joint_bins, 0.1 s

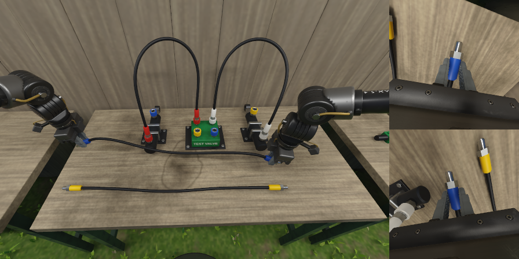R joints 98 44 -121 112 -61 -9 77, 487 -313 90, 10 3 -99, -97 21 -10, 20. L joints 95 47 -117 75 -63 10 34, 589 444 99, 8 -6 -100, 100 6 7, 20. Torso joints 765. Base. Camera 130 -2 660, 68 -2 -74, -3 -100 0

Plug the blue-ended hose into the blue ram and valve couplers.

127 137 133 130 138 130 125 0 127 126 132 116 130 141 126 0 128 128 128 128
